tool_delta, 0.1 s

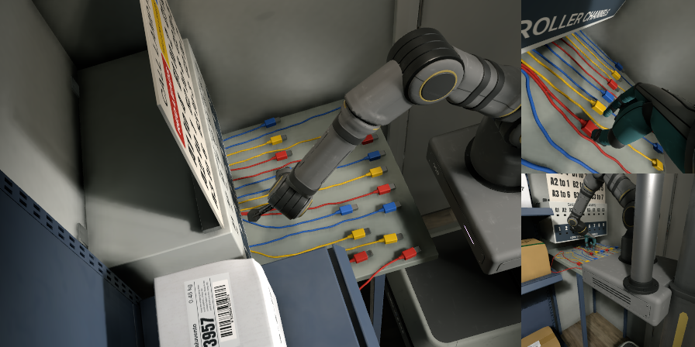R -107 997 560, 0 100 0, -10 0 100, 14, tips 13 20 104, 12 58 105, 5 36 62. Base. Camera 1883, -14 84 53, 99 17 0

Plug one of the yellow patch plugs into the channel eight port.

R499499521500500502498t500502500i500498500m500500500 B500500500
